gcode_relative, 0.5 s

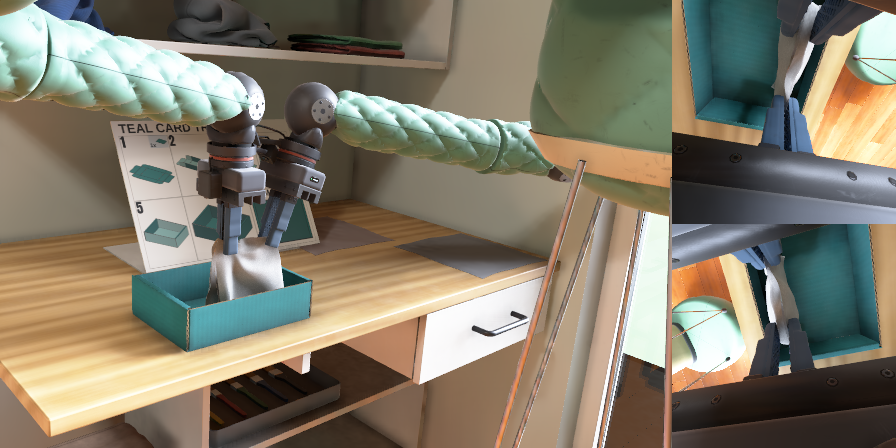R 627 -23 936, 5 34 -94, 99 -12 1, 12. L 635 53 935, 0 0 -100, -99 12 0, 3. Base. Camera -83 670 1221, 62 -74 -25, -75 -65 7

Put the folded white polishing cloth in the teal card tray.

T1 G91 G1 X-8.5 Y1.2 Z-5.9 A0.0 B0.0 C0.0 S5.7
T2 G91 G1 X-8.0 Y0.7 Z-5.9 A0.0 B0.0 C0.0 S5.0
